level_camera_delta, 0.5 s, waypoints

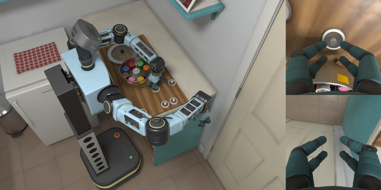R 268 1187 675, 9 99 6, -53 0 85, 26, tips 19 -21 131, 19 21 131, -19 21 131, -19 -21 131. L 25 1285 1001, -10 99 6, -56 0 -83, 25, tips 19 21 131, 19 -21 131, -19 -21 131, -19 21 131. Base. Camera 1337, -3 81 58, 100 4 0

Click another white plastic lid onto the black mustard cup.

R500500500500500500499t500500499i500500499m500500499r500500499 L499509500500500499498t500498500i500502500m500502500r500498500 B500500500
